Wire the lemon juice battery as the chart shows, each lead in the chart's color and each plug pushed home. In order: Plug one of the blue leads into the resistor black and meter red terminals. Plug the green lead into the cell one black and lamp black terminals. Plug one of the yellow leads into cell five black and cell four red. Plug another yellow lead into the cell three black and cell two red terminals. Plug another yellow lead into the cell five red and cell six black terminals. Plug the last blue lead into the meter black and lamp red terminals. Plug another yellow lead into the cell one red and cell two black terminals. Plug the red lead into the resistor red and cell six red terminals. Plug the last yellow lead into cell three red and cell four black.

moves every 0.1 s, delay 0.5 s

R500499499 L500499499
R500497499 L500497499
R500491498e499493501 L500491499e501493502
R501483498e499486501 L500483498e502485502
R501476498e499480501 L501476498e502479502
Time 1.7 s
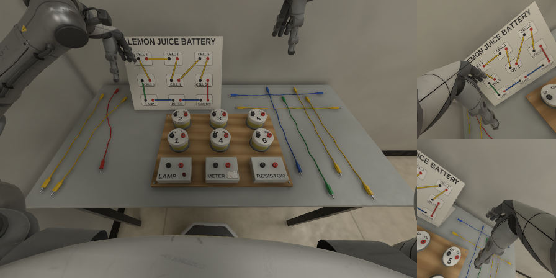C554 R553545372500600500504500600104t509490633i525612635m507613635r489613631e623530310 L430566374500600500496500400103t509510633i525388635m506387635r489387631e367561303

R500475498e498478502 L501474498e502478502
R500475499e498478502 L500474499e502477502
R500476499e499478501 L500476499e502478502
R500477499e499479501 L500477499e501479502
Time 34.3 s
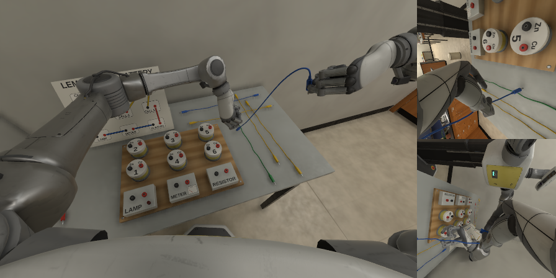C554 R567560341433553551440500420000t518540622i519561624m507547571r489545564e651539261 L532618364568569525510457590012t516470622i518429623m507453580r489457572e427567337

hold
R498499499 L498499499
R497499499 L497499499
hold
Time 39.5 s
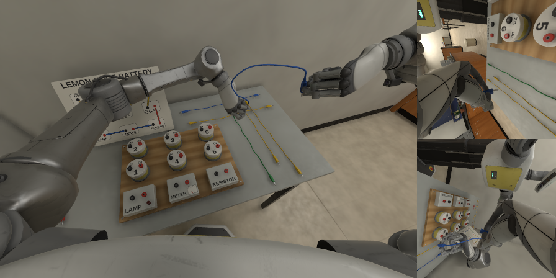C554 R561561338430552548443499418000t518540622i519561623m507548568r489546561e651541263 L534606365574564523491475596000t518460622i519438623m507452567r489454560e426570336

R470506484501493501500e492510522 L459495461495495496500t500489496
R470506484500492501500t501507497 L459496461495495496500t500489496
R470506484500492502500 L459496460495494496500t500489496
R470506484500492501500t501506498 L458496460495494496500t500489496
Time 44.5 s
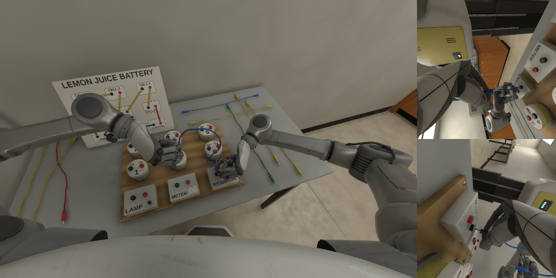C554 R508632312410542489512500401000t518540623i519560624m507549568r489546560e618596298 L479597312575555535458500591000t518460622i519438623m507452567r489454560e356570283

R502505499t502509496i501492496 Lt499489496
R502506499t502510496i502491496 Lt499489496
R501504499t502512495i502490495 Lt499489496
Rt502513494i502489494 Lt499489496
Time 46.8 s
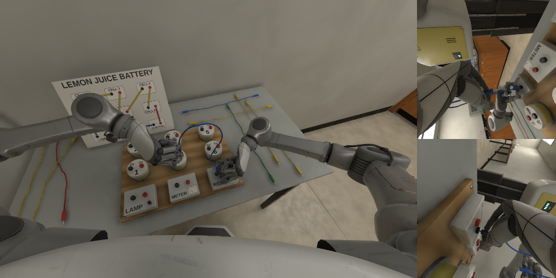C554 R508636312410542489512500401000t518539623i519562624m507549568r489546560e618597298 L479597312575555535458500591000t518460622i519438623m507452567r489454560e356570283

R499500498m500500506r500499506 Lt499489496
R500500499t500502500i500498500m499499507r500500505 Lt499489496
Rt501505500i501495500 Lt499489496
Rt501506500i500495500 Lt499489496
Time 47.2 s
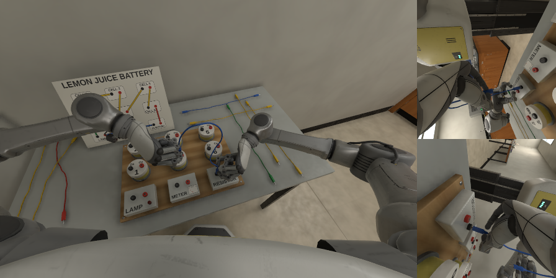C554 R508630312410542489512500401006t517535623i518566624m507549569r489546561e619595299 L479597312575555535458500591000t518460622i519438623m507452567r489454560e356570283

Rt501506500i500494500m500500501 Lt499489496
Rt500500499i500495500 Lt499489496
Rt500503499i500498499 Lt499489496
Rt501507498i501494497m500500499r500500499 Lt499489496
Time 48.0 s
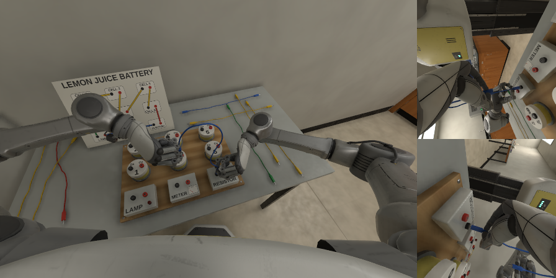C554 R507629311410542489512500401000t518541623i519560625m507547580r489543571e619595299 L479597312575555535458500591000t518460622i519438623m507452567r489454560e356570283

R500507498t501511496i502490495m500500497r500500497 Lt499489496
R500509499t501511496m500500497r500501497 Lt499489496
R499509499t501512496m500500497r500501497 Lt499489496
R499510499 Lt499489496
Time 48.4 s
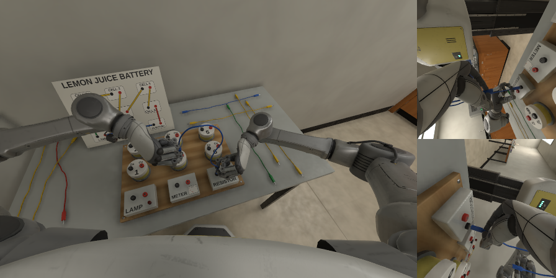C554 R507629311410542489512500401000t518542623i519559624m507547577r489543569e619595299 L479597312575555535458500591000t518460622i519438623m507452567r489454560e356570283

R499509498t501512496m500500497r500501497 Lt499489496
R499511498 Lt499489496
R499511498t501512496m500501497r500501498 Lt499489496
Lt499489496
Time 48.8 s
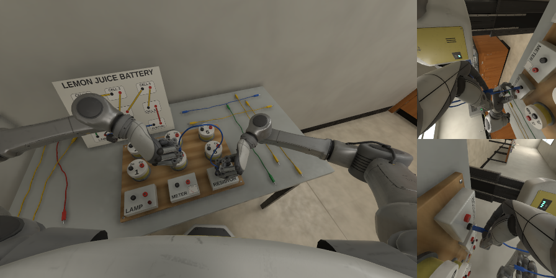C554 R507631312410542489512500401000t518541623i519559624m507547573r489544565e618596299 L479597312575555535458500591000t518460622i519438623m507452567r489454560e356570283

Lt499489496
Lt499489496
Rt501512496m500501500r500501499 Lt499489496
Rt501508497i501494497m500500502r500500501 Lt499489496
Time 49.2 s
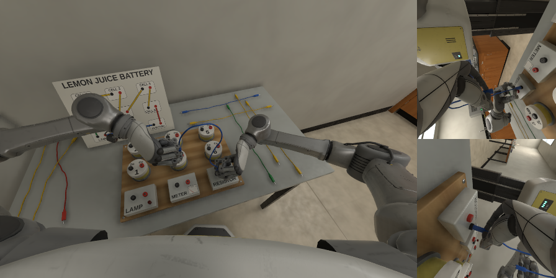C554 R506632312410542489512500401000t518541622i519559623m507547570r489545562e617597299 L479597312575555535458500591000t518460622i519438623m507452567r489454560e356570283

R501509498t500499499i500503499m500499507r500499506 Lt499489496
R501506498t499492500i499510500m500499506r500499508 Lt499489496
R502502498t499492500i499510500m500499509r500500507 L501499499t499489496
R504493499t499493500r500499505 L502503496500498500500t499489496
R505490499t499497500m500500505r500498503 L502510493500496499500t499489496
R510488499i499500500 L503522489501493498500t499489496
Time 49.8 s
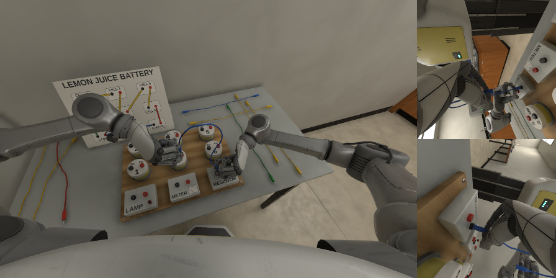C554 R506632312410542489512500401000t518541622i519559623m507549568r489546560e617596300 L479597312576555535458500591000t518460622i519438623m507452567r489454560e356570284

R516484501i500499500 L505533485502491498500t499489496
R516477503500500499500 L506539483502490497500t499489496
R511470506500499498500 L505539484502490497500t499489496
R500460509501499496500 L503536488501492498500t498489496
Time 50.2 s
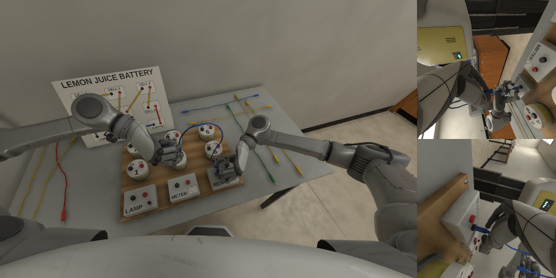C554 R507633311410542489512500401010t517532622i518570624m507547578r489545569e618596298 L479597311575555536457500590000t518460622i519438623m507452567r489454560e356570282

R488453511501498494500 L501531493t498489496
R482451511501498492500 L500527497500499500500t498489496
R481453511500498493500 L500524498t498489496
R485463508500499495500 L500518498t498489496
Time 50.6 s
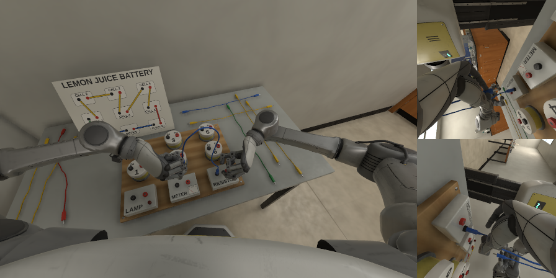C554 R512626312410543490512500401011t517531622i518570624m507547580r489543571e622592298 L481610307572552546446500584000t518460622i519438623m507452567r489454560e354577275

R491476504501499497500 L501511498t498489496
R496488501 L501504499t498489496
R500496500500500500500 L501501499t498489496
Lt498489496
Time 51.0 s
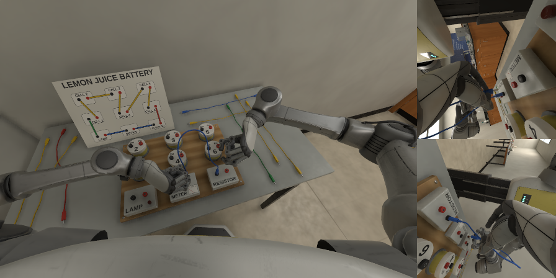C554 R509607317415551488514500401011t517531622i518570624m507547580r489543571e619580308 L481624304570550552440501580000t518460622i519438623m507452567r489454560e355586268

Lt498489496
Lt498489496
Lt498489496
Lt498489496
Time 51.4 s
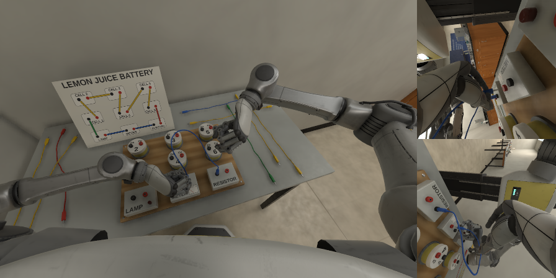C554 R505596320418556487515500401011t517531622i518570624m507547580r489543571e615573315 L482630304570550552440501580000t518460622i519438623m507452567r489454560e357590266

Lt498489496
Lt498489496
Lt498489496
Lt498489496
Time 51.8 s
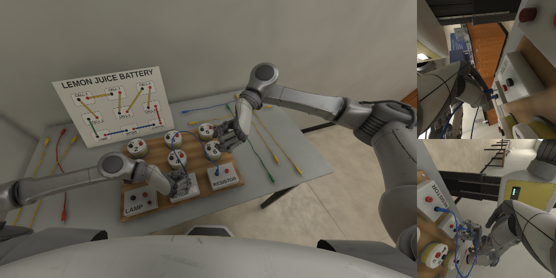C554 R505596320418556487515500401011t517531622i518570624m507547580r489543571e615573314 L482630304570550551440501580000t518460622i519438623m507452567r489454560e357590266

L500501499t498489496
L500504500t498489496
L500506500t498489496
L500506499t498489496
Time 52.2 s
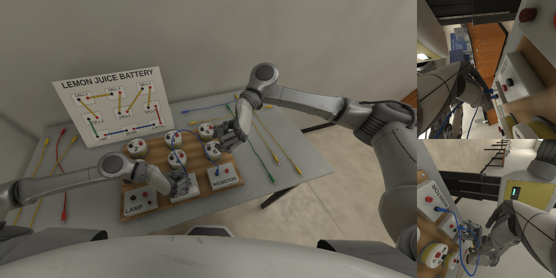C554 R505596320418556487515500401011t517531622i518570624m507547580r489543571e615573314 L482630304570550551440501580000t518460622i519438623m507452567r489454560e357590266

L501504499t498489496
L501504499t498489496
L500504499t498489496
L499503499t498489496
L499502500t498489496
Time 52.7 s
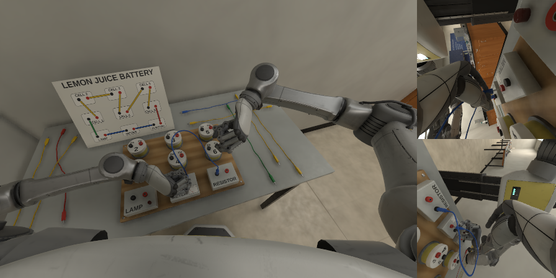C554 R505596320418556487515500401011t517531622i518570624m507547580r489543571e615573314 L481632304570550551440500580000t518460622i519438623m507452567r489454560e357591265

L500503500t498489496
R500500499 L500503499t498489496
Lt498489496
Lt498489496
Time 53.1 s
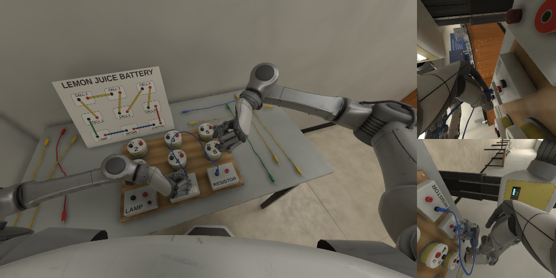C554 R505596320418556487515500401011t517531622i518570624m507547580r489543571e615573314 L481634304570550551440501580000t518460622i519438623m507452567r489454560e357592264

L500501499t498489496
Lt498489496
Lt499484494i504517491m500500501r500500501
Lt500475488i505525484
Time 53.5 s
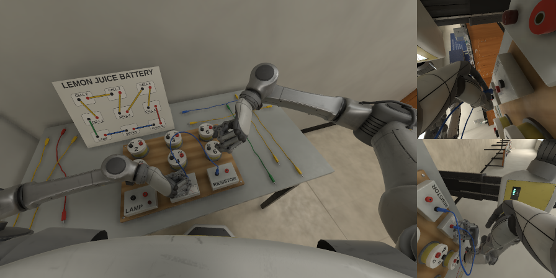C554 R504596320418556487515500401011t517531622i518570624m507547580r489543571e614573315 L481634304570550551440501580000t518460622i519438623m507452567r489454560e357593264

Lt501472486i506527481
L501503500t501472486i506527481
L501505500t501473486r500500499
L501506500t501473486m500500499
L500507500t501473487
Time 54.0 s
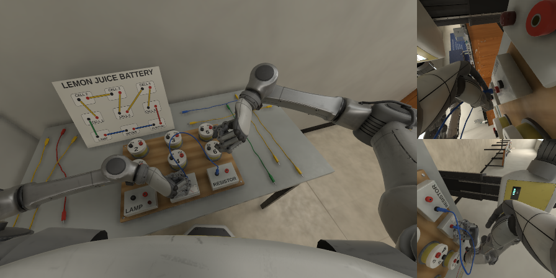C554 R504597320418556487515500401011t517531622i518570624m507547580r489543571e614573315 L481635304570550552440501580000t518459622i519438623m507452568r489454561e357593263

L500508500t501473487i506527482
L501510500t501473487
L501509500t501473487
L501509500t503472486i506526483
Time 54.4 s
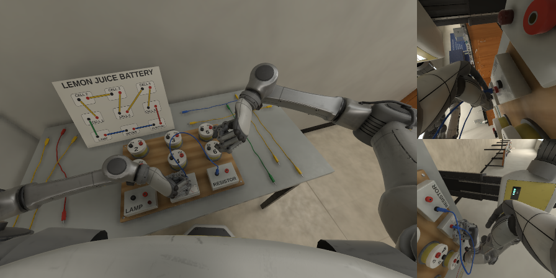C554 R504597320418556487515500401011t517531622i518570624m507547580r489543571e614573315 L481636305570550552440501580000t518459621i519438623m507452568r489454561e358593264

L501509500t503472486
Lt503472487
Lt503472487
Lt503472487
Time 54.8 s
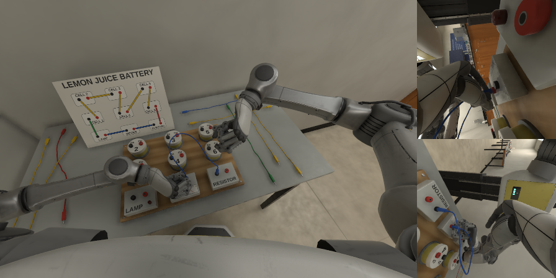C554 R504597320418556487515500401011t517531622i518570624m507547580r489543571e614573315 L481637305570550552440501580000t518459621i519439622m507452567r489454560e358595263

L501506500t502481492i504518490
L501502500t500495498i501505498
L500500499t500501500i500500501
L501500499i500499500
hold
Lt500501500i500500499
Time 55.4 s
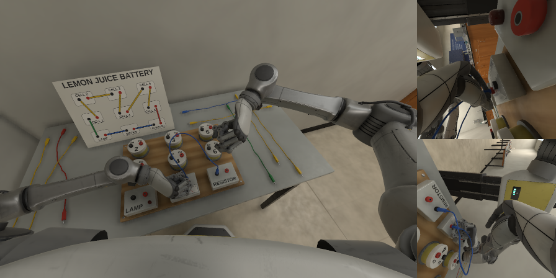C554 R504597320418556487515500401011t517531622i518570624m507547580r489543571e614573315 L481638305570550551440501580000t518459621i519439622m507452567r489454560e358595263

L501497499t500502500i500499499
L501491499
L501485499
L500484499
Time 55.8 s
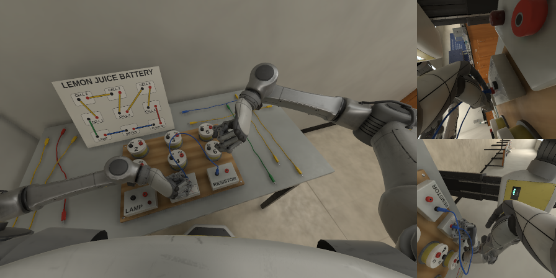C554 R504596320418556487515500401011t517531622i518570624m507547580r489543571e614573315 L481638305569550551440501580001t518461621i519436623m507452567r489454560e358595263

L500486498t500501502i500499502m500501513r500503511
L501491498t500501501i500499501
Lt500502501i500498501
L501499498t500499500i499500500
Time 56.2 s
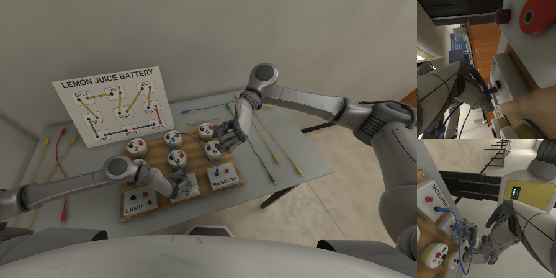C554 R504596320418556487515500401011t517531622i518570624m507547580r489543571e614573315 L481635305569550552440500580003t518463621i519435622m507452567r489454560e358594264

Lt500496499i500504499m500500499r500500499
Lt500498500i500501500m499500500r500500501
Lt500496501i500504501
Lt500497501i500503501m500500501
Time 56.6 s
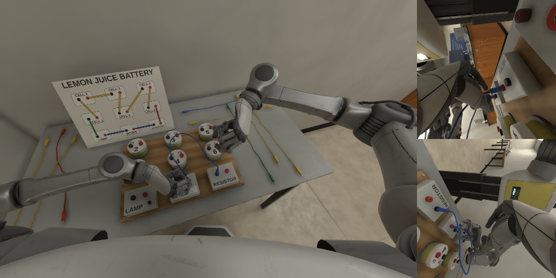C554 R504596320418556487515500401011t517531622i518570624m507547580r489543571e614573315 L481631304569550552440500580004t517464622i519434623m507453579r489457570e357590265

Lt501495500i501504500
Lt500500499i501506500
hold
L501502499t500499500i499500500
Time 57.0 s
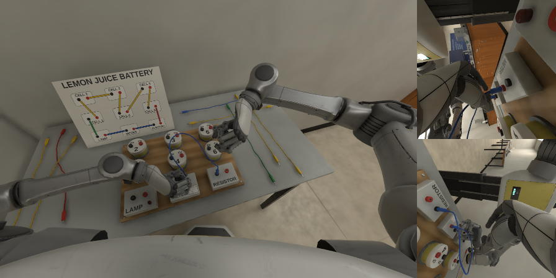C554 R504596320418556487515500401011t517531622i518570624m507547580r489543571e614573315 L481631304570550552440500580001t518462622i519436623m507453579r489457571e357590265

L501505499t501494499i501503498m500500499r500500499
L502507500t501490497i501507495m500500497r500500497
L502507500t501488496i502510495
L502509500t501488496m500500496r500500497
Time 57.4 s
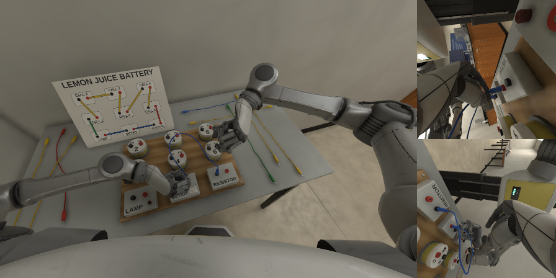C554 R504596320418556487515500401011t517531622i518570624m507547580r489543571e615573314 L481631304570550551440501580000t518460622i519440624m507453580r489457572e357590265

L502511500t501488496m500500497r500500497
L501511500t501488496m500500497r500500497
L501511500t501488497m500500497r500500497
hold
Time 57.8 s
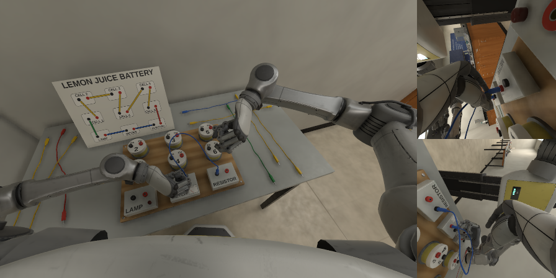C554 R504597320418556487515500401011t517531622i518570624m507547580r489543571e615573315 L482632304570550551440501580000t518460622i519441623m507453578r489457570e357592265

Lt502487496m500500497r500499497
Lt501488496i501509495
R504499498499501499500t500502500i500498499 L502501500t501495498i501504498m500500499r500500499
R507500498498503497500t500500501i500499500 Lt500501500i501500500m500500502r500501502
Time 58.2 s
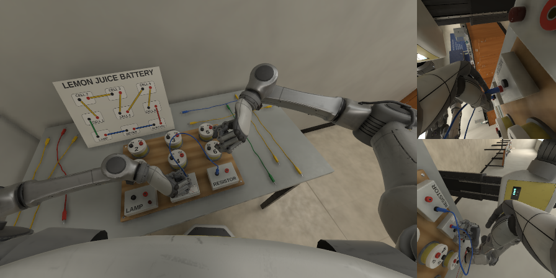C554 R504597320418556487515500401011t517531622i518570624m507547580r489543571e614573315 L482633305570550552440500580000t518461622i519440624m507453574r489457566e357592265

R513501498497506494500i500501500 L501498499m500500502
R519502497495509491500t500501500i500500501 L501495499t500501500i500499500
R524503497493511489500t500501499e519485488 L500493499
R525504497492512488500i500499500 L499492498t500501500i499498500
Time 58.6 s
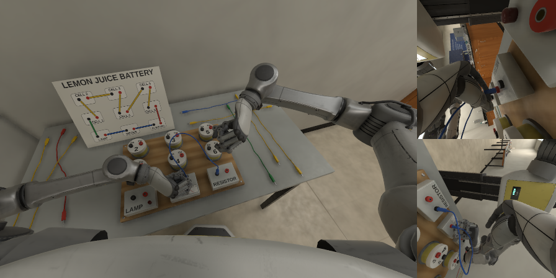C554 R505596320418556487515500401011t517531622i518570624m507547580r489543571e615573315 L482635304570550551440501580000t518462623i519440624m507453571r489456563e358593265

R525504497492512488500 L497491496t499505500i499494500m500500501r500500501
R524506497493512487500 L494489494t499506500i499492500m500500504r500500503
R522508497493512487500 L489485491t499504500i499494500m500500505r500500505
R521510497492513488500 L484480488t500501500m499500505
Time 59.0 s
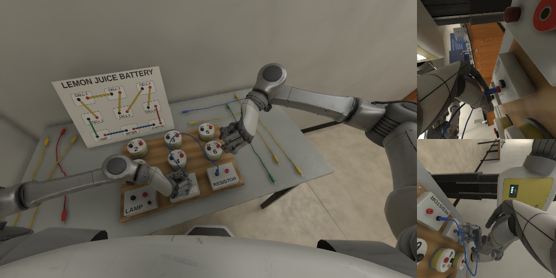C554 R511598319423564492504493400010t517532623i518570624m507547580r489543571e619570312 L482634304570550551440501580002t517464623i520438624m507453573r489457565e358593265

R522511497492512488500 L484473489r500500503
R522511497493512488500 L486466492m500500502
R521512498493512487500 L487460496m500500501
R522512499492512487500 L488455498i500501499
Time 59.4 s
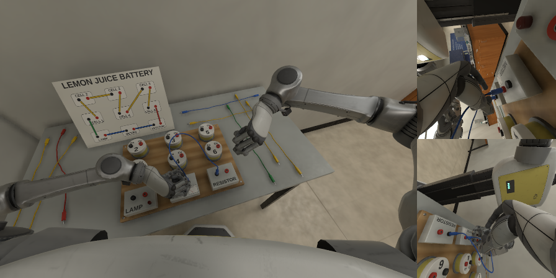C554 R522601319435576497484483403009t517533622i518569624m507547580r489543571e627564305 L480630303569550551440501580010t517468623i518431624m507453576r489457567e356589264

R522511499492512488500 L490454499
R521511498493512488500 L491456499
R520513498493512487500 L492464499
R519514498493512487500 L495475499
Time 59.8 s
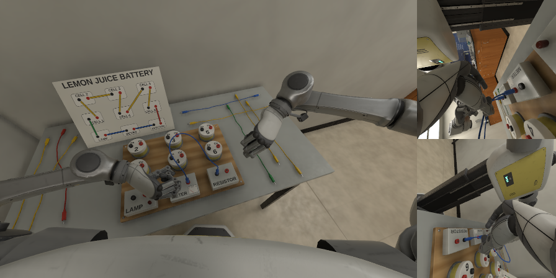C554 R531606318450586499462477410009t517533622i518569624m507547580r489543571e634560300 L473617299569550551440500580011t516469623i518430624m507453579r489457571e350578258

R518516499493512487500 L497487500
R518517499493512487500 Le500503498
R517517499493512488500
R517517499493512488500
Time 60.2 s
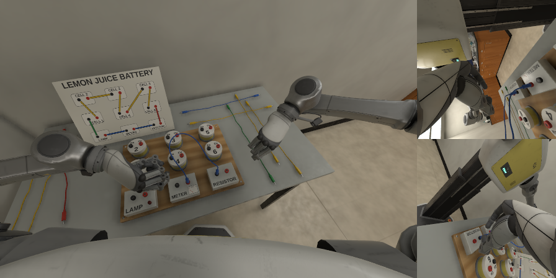C554 R541612318466594496442476422009t517533622i518569624m507547580r489543571e637556295 L468599299569551551440500580010t516469623i518430623m507453580r489457571e346560256

R517517499493513487500
R517517499492513487500
R517518499493512488500
R517518500493512488500
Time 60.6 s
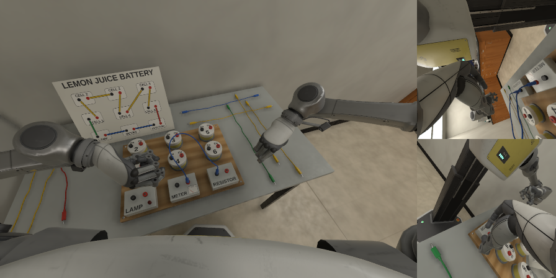C554 R550619318483598490425481436009t517533622i518569624m507547580r489543571e639553293 L467594299569550551440501580010t516469623i518430623m507453580r489457571e345555254

R515520499494510489500
R512523499495508491500
R507526499497505495500
R504529500
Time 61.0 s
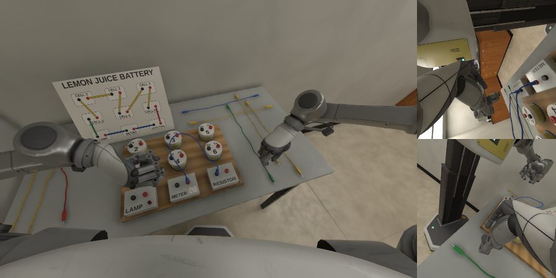C554 R558627317499598480412489454009t517533622i518569624m507547580r489543571e640552292 L467594299570550552440500580010t516469623i518430623m507453580r489457571e345555253

R501524499e495510506
R500516499e495507506
R500508499e498504502
Re499502501
